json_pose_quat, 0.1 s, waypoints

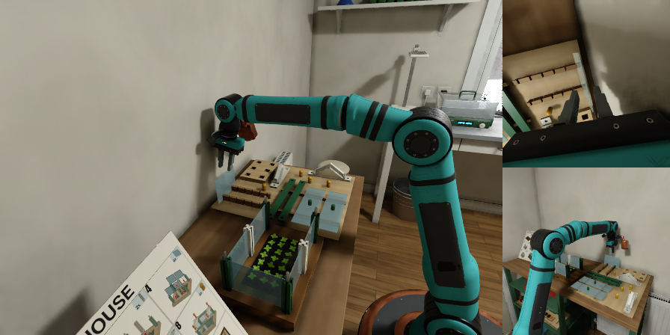R 840 -136 138, 19 -2 -98, 98 -9 19, 28. Camera 423 697 620, 31 -83 -47, -94 -33 -4
{"arm": {"position": [0.840, -0.136, 0.138], "rotation": [0.070, 0.735, 0.671, 0.064], "gripper": 0.028}}

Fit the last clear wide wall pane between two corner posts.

{"arm": {"position": [0.840, -0.135, 0.103], "rotation": [0.069, 0.734, 0.672, 0.063]}}
